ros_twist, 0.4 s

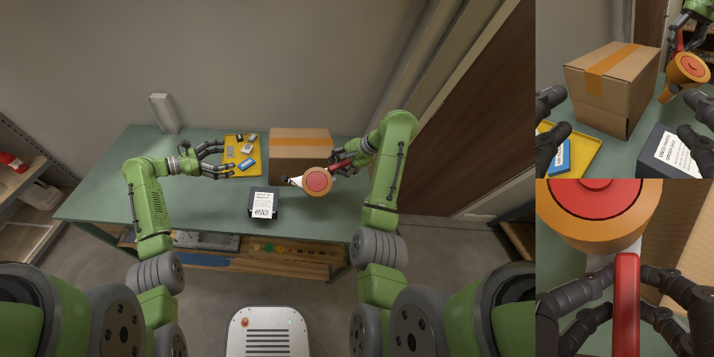R 584 -259 1067, 29 26 -92, 84 39 38, 16, tips 18 -14 146, 18 18 146, -18 15 146, -18 -16 146. L 584 146 1114, 41 -89 -21, -91 -42 0, 100, tips 19 58 146, 18 -58 147, -18 -58 147, -18 58 147. Base. Head 0 52. Camera 109 0 1607, 61 0 -79, 0 -100 0

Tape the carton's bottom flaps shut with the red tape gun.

right_twist: {linear: {x: -0.022, y: -0.154, z: -0.218}, angular: {x: 0.44, y: 0.54, z: -0.42}}
right_gripper: {position: 0.001}
right_thumb: {thumb_x: 0.000, thumb_y: 0.000, thumb_z: 0.000}
right_index: {index_x: 0.000, index_y: -0.003, index_z: -0.003}
right_middle: {middle_x: 0.000, middle_y: 0.000, middle_z: 0.000}
right_ring: {ring_x: 0.000, ring_y: 0.000, ring_z: 0.000}
left_twist: {linear: {x: 0.001, y: -0.002, z: 0.000}, angular: {x: 0.00, y: 0.00, z: 0.00}}
left_gripper: {position: 0.100}
left_thumb: {thumb_x: 0.000, thumb_y: 0.000, thumb_z: 0.000}
left_index: {index_x: 0.000, index_y: 0.000, index_z: 0.000}
left_middle: {middle_x: 0.000, middle_y: 0.000, middle_z: 0.000}
left_ring: {ring_x: 0.000, ring_y: 0.000, ring_z: 0.000}
cmd_vel: {linear: {x: 0.000, y: 0.000}, angular: {z: 0.000}}
head: {pan: 0.00, tilt: 0.00}
